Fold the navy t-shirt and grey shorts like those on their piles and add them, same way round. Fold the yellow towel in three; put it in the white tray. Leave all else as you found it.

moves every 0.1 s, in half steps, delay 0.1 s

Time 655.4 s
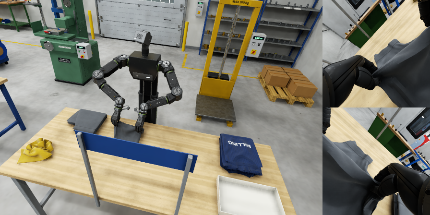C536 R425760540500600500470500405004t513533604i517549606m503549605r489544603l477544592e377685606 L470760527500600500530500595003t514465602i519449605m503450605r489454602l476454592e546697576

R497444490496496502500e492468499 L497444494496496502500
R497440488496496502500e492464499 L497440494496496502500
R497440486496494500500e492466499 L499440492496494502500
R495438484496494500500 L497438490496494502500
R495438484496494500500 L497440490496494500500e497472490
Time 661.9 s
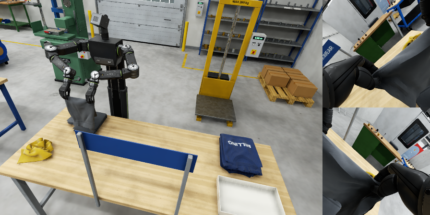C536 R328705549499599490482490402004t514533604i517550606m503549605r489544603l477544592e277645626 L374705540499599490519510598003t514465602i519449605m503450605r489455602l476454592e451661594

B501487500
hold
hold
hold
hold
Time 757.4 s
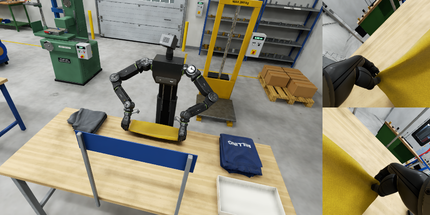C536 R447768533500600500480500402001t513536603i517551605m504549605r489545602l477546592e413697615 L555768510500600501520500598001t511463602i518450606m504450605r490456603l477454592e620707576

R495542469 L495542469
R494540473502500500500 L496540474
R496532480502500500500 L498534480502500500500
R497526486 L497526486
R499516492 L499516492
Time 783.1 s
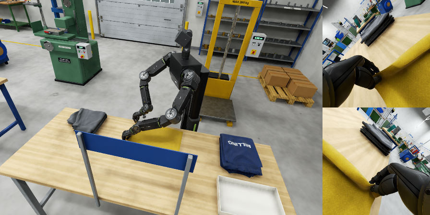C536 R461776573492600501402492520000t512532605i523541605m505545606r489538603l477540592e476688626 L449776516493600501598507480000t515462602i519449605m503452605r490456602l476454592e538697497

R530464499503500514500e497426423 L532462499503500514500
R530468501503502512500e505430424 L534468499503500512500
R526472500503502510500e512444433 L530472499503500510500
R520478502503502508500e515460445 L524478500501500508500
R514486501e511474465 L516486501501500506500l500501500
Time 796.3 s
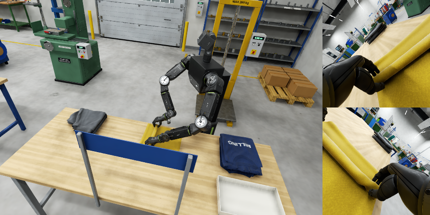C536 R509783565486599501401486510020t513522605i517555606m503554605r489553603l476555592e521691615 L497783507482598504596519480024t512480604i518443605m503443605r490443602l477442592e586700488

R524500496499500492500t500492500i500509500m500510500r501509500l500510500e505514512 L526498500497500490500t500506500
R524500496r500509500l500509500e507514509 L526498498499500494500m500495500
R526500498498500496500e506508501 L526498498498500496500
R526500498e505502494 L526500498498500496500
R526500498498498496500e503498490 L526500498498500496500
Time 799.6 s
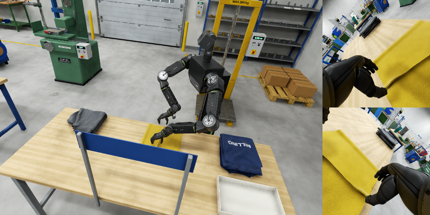C536 R521767563502600499401502512052t513507605i517571605m503571605r489572602l477574592e514676611 L508768505502600499598498480052t513493604i518429605m503429605r490428602l476426592e593690478

R416462517500508496500t500498500i500503500m500502500r500502500e467474553 L420462521498500496500t500502500i500498500m500498500r500498500l500498499
R416474517498508496500l500501500e474476542 L420470523498502496500
R420482515498508498500 L424480521l501499500
R427486514498508498500 L428484520500500498500i500499500r500499500l501501501
R434490514498508498500 L436490518500500498500l501501500
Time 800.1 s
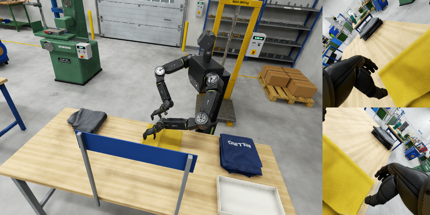C536 R505762565505600499402505517056t513505605i517574605m503573605r489574602l477576591e509672620 L493762509505600499598495479055t513495604i518427605m503427605r489426602l477425592e580690483

R445494513 L446492517l500499500
R461496511500504500500 L463496513
L477496508
R492498503
hold
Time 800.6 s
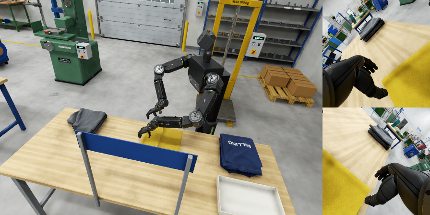C536 R497762567505600499402505520056t513505605i517574605m503573605r489574602l477576591e508671622 L485762511506600499598494479055t513495604i518427605m503427605r489426602l477424591e573691487

hold
hold
R498506504t500504500i500495500m500495500r500495500l500495500 L498506504t500495500i500505500m500505500r500505500l500505500
R495514506498500498500 L494514503498500500500
R491526507i500495500m500495500r500495500l500496500 L488526503498500498500t500495500i500505500m500505500r500505500l500505500
R487536507498500496500t500503500i500497500m500497500r500497500l500498500 L482534502t500496500i500502500m500501500r500503500e469508529
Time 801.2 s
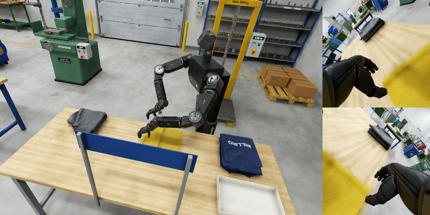C536 R496763567505600499402506520048t513508605i517569605m503569605r489570602l477571592e508672623 L484763511506600498598494479047t513491604i518431605m503431605r489430602l477429592e572692488

R485544509t500503500e513542507 L480544504498498496500t500489499i500505500m500502500l500502500e460510539
R485552509498500496500i500498500e515548507 L478550504t500498500i500501500m500501500
R487556507t500510499i500494499m500497499e521558510 L482556504t500502500
R491558507498500498500t500502500i500499500m500499500e523558508 L488558505498500498500i500499500
R495556506t500499500m500501500e526556502 L494556503
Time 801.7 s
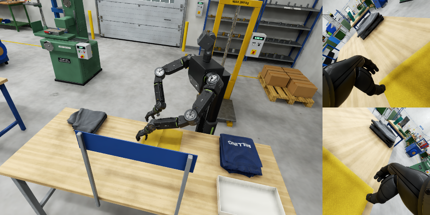C536 R493772568508600498402508520037t513515604i517564605m503565605r489568602l477569592e511681624 L480772511508600498598492480041t513487604i518433605m503433605r490433602l477432592e565695496

R498552504e528554500 L496550504
R498544504500500500500i500501500m500501500e526546500 L498542502
R500534504e522540500 L500532502
R500522502 L502520502
hold
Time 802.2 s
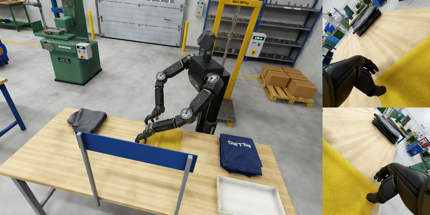C536 R493782568509600498402509520041t513512605i517566605m503567605r489568602l477569592e516689624 L479782511509600498598491480042t513488604i518433605m503433605r490433602l477432592e562698504

hold
hold
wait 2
R502500502 L502500502
R504502502 L502502502
R504504502 L504504502
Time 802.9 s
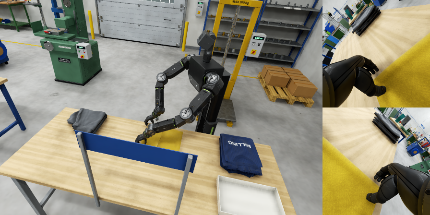C536 R493783568509600498402509520041t513512605i517566605m503567605r489568602l477569592e516690624 L479783511509600497598491480042t513488604i518433605m503433605r490433602l477432592e561698505

R504506502 L504506502
R502506502 L504506502
R502506502 L504506502
R502504502 L504506504
R502504502 L504506502
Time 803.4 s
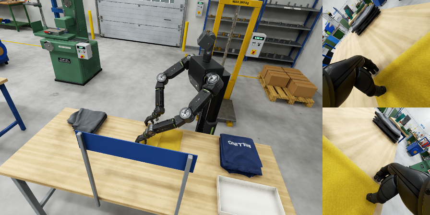C536 R493784568509600498402509520041t513512605i517566605m503567605r489568602l477569592e517691624 L479785511509600498598491480042t513488604i518433605m503433605r490433602l477432592e561699506

R502506502 L504506502
R502506500t500502500i500498500m500497500r500497500l500498500 L504506502t500497500i500503500m500503500r500503500l500502500
R506506501t500506500i500497500m500499500r500494500l500494500 L506506501t500496500i500502500m500501500r500506500l500505500
R508504501t500502500i500498500m500498500r500498500l500499500 L508504501t501490499i500505500m500502500r500506500l500505500
R510506501t500502500r500496500l500495500 L510504501t500496500i500504500m500504500r500503500l500503500
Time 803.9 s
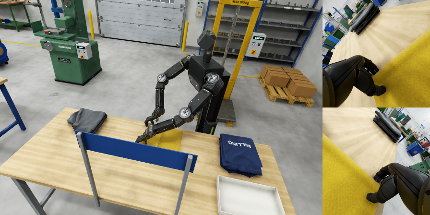C536 R493785568509600498402509520037t513515605i517564605m503565605r489564602l477565592e518692623 L479786511509600498598491480039t513487604i518435605m503435605r490437602l477435592e560699508

R508506499t501511498i500494499m500496499r500495500l500495500 L512502501t500495500m500502500r500503500l500503500
R510506499t501519495i500489498m500494499 L512502501t501487498i500507499m500504499r500504500l500504500
R508504499t502522494i500488498m500493499r500496500l500497500 L514502499t502479495i500512498m500506499l500504500
R508502501t502517495i500490498m500494499r500496500l500496500 L512502499t502479494i500511497m500507498r500503500l500504500
R508502501t501511496i500492498m500495499r500496500l500495500 L510502501t502484495i499509498m500506499r500504500l500504500
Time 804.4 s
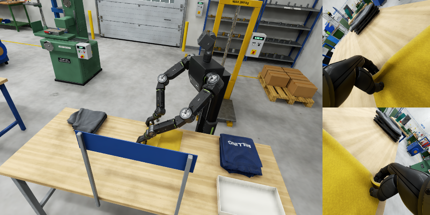C536 R495786568509600498402509520012t514532601i517555604m503558604r489558602l477560592e518693623 L481786511509600497598491480014t513470602i518446604m503441604r490442602l477441592e562700506

R508502501t501508497i500492498m500495499r500496500l500495500 L510500501i499507498m500505499r500505500l500505500
R510502501t500507498i500492498r500496500 L510500501t501491497m500504500
R510500501t500507498i500491498m500496500l500497500 L512502501t501491497i500508498m500504500r500504500l500503500
R510502501t500507498r500498500 L512502501t501491497i500509498l500503500
Rt501508497i499490497m500496499r500498500l500498500 Lt501490497i500510498m500504500r500503500l500503500
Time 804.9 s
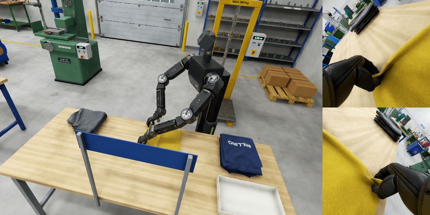C536 R496786567509600498402509520005t514536600i518554604m503553604r489552602l477553592e519693623 L482786511508600497598491480005t514465601i517447604m503448604r490448602l477447592e563700504

Rt501509497i499489497r500497500l500498500 L508504501t501490496m500504499
Rm500496499 Lt501489496i500511497m500504499r500503500l500502500
Li500512497m500504499r500503500l500502500
Rt501509497i500488497l500499500 Lt502489495i499512496l500502500
Rm501496499r500499500 Lt502488495i499513496m500505499l500502500
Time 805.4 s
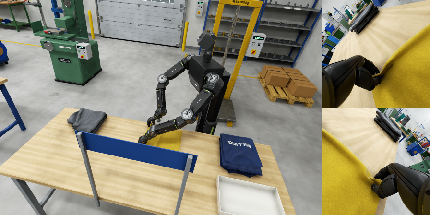C536 R497786567508600498402509520004t514537601i518554605m503552604r489549602l477551592e519693623 L483786511508600498598491480003t513464601i518448605m503449604r489452603l477451592e564700504

R502506502t501510496m501495499l500498500 Lr500502499
Rt501511496i499487496r500498500
R502504502 L506502501t502487495i499513496m501505498l500501500
Rm500495498l500499500
L506504501t502487494i499514495m500506498r500502500l500501500
Ri499486496
Lt502486494
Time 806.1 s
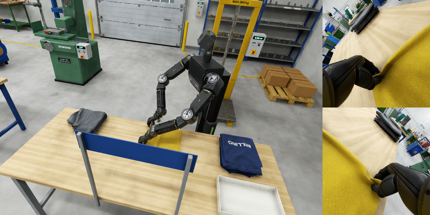C536 R496786567508600498402509520003t514537601i517553606m504551605r489547603l477549592e519693623 L483786511508600498598491480002t513464602i518448606m503450605r489455602l476453592e564700504

Rt501512495r500499500l500499500 Ll501501500
Rm500494498
Ri500486495
R504504502r500499499 L506504501500500500500
R504500502 L506498501
R506494503502500502500 L508492501502500502500r500501500
R508484503502500504500 L510484499502500504500
R510476501501498506500t501513494r500499500 L512474499501500506500i499515495
R512466501501498508500m500494498l500499500 L516464499501500508500
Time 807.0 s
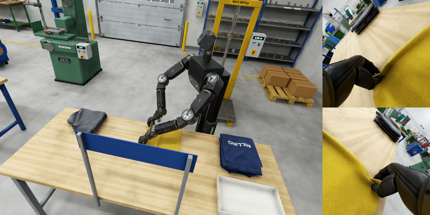C536 R497785567507600498402508520003t514536602i518553606m503551605r489546602l477548592e518692623 L483785510507600498598493480002t513464602i518448605m503450605r489455602l477454592e566699501

R514462499501496508500 L518458500501500508500
R516462499503496510500 L520458500503500510500m501506498r500501500l500501500
R516462499503496510500i499486495 L520460500503500510500
R518464500503496510500t501514494 L522462498503500510500
R520464500501496510500e490482495 L524462498503500510500t502485493m500506497
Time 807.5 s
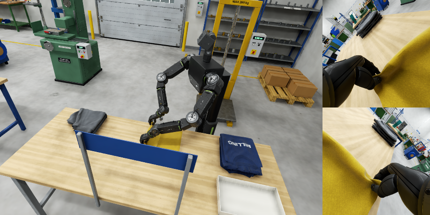C536 R499778567501600500402501518003t514536602i517553606m503550605r489546602l477547592e516689624 L486778510501600499598499480001t513464602i518449606m504451605r489456602l477455592e574698492

R524466498501498510500i500485495e493484489 L526464498503500510500
R526466496501498510500e490468475 L530466499503500512500
R530468497501498510500m501494497r500499500e490454457 L532468497503500512500
R531468495501496510500e491440441 L535468495503500512500
R531472495503496510500e496438435 L533472495503500512500
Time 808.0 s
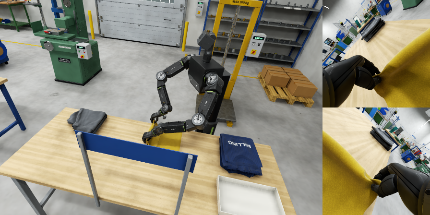C536 R504771566494600501401494516003t514536602i518553606m504551605r489545602l477547592e514682619 L491771509493600501598507480001t513464602i518449606m503451605r489456602l477455592e583696486

R528474496503498508500e502442436 L532474497503500510500
R524480498503498508500e505454446 L528480498501500508500
R518484500e505464460 L522482500501500506500
R512490501e504478476 L516490501
hold
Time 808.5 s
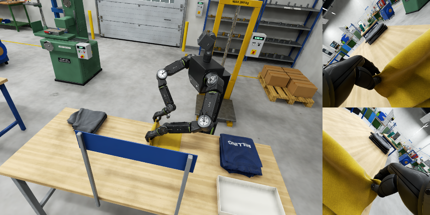C536 R508767565489599502402489514002t515537602i518553606m504551605r489545602l477547592e514674610 L496767508487599503597513480001t513464602i518449606m503451605r489456602l477455592e590695483

hold
hold
hold
hold
hold
B497502500
